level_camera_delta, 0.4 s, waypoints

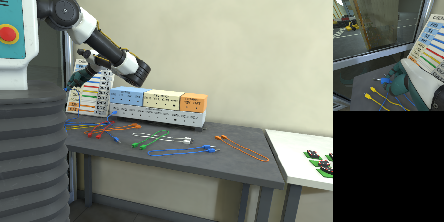R -494 185 1196, -50 78 -38, -60 1 80, 3, tips 16 33 124, 16 58 125, 7 45 62, -10 43 56, -22 42 51. Base. Camera 395, 1 23 97, 100 -6 0

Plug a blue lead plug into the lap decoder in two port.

R526499551501554499497t503528488i505474487m500500500r499500500l501499501 B500500500
